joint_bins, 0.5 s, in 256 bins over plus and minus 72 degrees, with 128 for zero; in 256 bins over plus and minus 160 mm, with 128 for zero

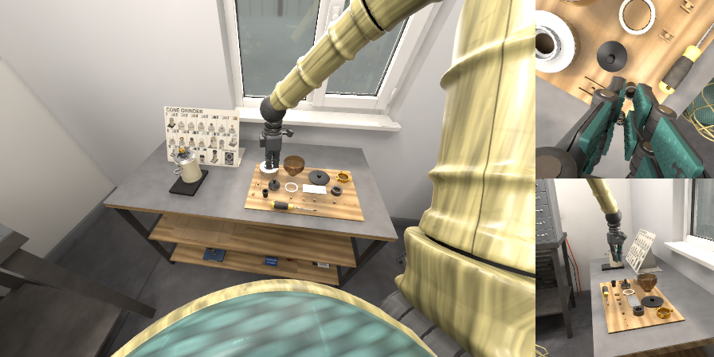R joints 145 18 18 113 -38 -43 133, 680 -188 187, 0 0 -100, -99 12 0, 11. Torso joints 614. Camera 129 -22 665, 69 -18 -70, -26 -97 0

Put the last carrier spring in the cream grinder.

120 114 141 109 139 118 136 22 128
